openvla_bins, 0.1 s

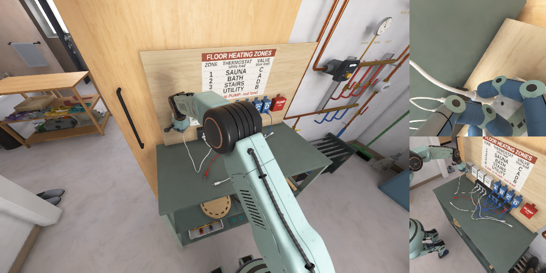R -137 -30 805, -11 46 88, -27 -87 42, 18, tips 0 28 101, 10 2 133, -12 3 133. Base. Camera 685, 0 -75 -66

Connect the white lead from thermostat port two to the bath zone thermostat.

128 126 130 128 128 128 7 128 128 128 128 128 128 128 128 128 128 128 128
